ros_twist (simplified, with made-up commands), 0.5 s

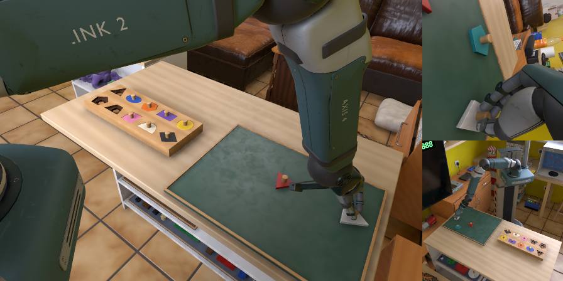R 169 -645 36, -36 -34 -87, 70 -72 0, 10, tips 15 32 125, 24 56 126, 6 58 126. Base. Camera -133 -208 559, 74 -18 -64, -20 -98 5

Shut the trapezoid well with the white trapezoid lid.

twist: {linear: {x: -0.002, y: -0.002, z: 0.000}, angular: {x: 0.25, y: -0.35, z: -0.45}}
gripper: {position: 0.000}
thumb: {thumb_x: 0.000, thumb_y: 0.000, thumb_z: 0.000}
index: {index_x: 0.000, index_y: 0.000, index_z: 0.000}
middle: {middle_x: 0.000, middle_y: 0.000, middle_z: 0.000}
cmd_vel: {linear: {x: 0.000, y: 0.000}, angular: {z: 0.000}}
